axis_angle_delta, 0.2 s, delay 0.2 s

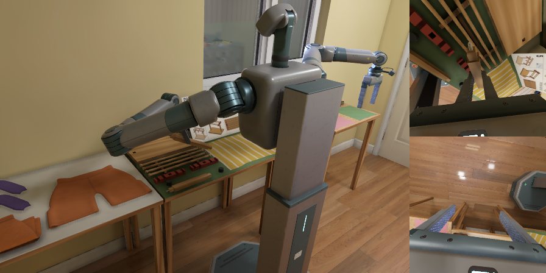R 84 -821 1068, 0 0 -100, 0 100 0, 128. L 461 154 945, 8 -42 -91, 86 -42 27, 23. Base. Camera -695 867 1622, 73 -52 -44, -57 -82 2

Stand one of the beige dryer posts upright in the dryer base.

right position: 0.0 0.0 0.0; rotation: 0.03 -1.00 -0.04 0.1
left position: 7.8 -2.7 4.7; rotation: 0.57 -0.59 -0.58 20.7; gripper: 0.0
base: 0.0 0.0 0.0
